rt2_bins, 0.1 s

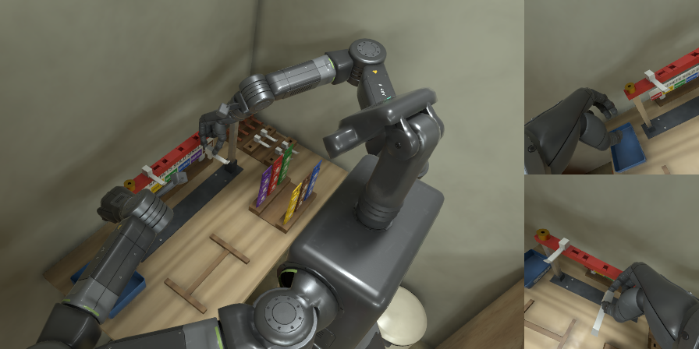R 463 -139 328, -11 26 -96, 99 1 -11, 8, tips 15 31 124, 15 62 126, 7 45 63, -10 43 56, -22 42 51. L 460 147 322, 14 -17 -98, -99 -1 -14, 31, tips 15 -23 125, 24 -70 125, 6 -70 125, -10 -40 66, -22 -39 59. Base. Camera -45 472 1127, 32 -59 -74, -80 -59 11

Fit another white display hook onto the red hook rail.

0 136 143 135 128 128 128 255 128 128 128 128 128 128 128 128 128 128 128 128 128 128 128 128 128 128 128 128 128 173 128 128 128 128 128 128 128 128 128 128 128 128 128 128 128 128 128 128
